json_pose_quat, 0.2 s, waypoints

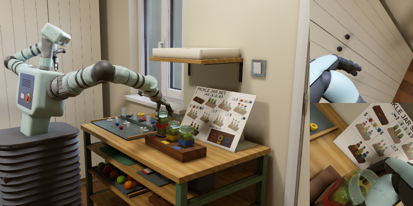R 476 -471 148, -1 0 -100, 100 -10 -1, 52, tips 12 7 105, 18 71 105, 4 72 105. L 305 467 346, 0 -1 -100, -41 -91 1, 81, tips 13 10 103, 18 -89 104, 3 -90 105. Base. Camera -529 -1642 525, 62 76 -19, 78 -63 -1
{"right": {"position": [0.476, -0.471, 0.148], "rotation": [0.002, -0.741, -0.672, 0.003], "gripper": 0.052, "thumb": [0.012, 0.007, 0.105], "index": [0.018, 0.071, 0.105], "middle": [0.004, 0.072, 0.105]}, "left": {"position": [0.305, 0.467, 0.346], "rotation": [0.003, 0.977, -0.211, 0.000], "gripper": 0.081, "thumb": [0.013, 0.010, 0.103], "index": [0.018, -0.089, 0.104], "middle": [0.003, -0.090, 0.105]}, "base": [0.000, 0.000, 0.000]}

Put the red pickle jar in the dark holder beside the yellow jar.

{"right": {"position": [0.477, -0.471, 0.143], "rotation": [0.001, -0.741, -0.672, 0.003], "gripper": 0.038, "thumb": [0.013, 0.034, 0.100], "index": [0.017, 0.054, 0.103], "middle": [0.003, 0.061, 0.103]}, "left": {"rotation": [0.004, 0.977, -0.211, 0.001]}}
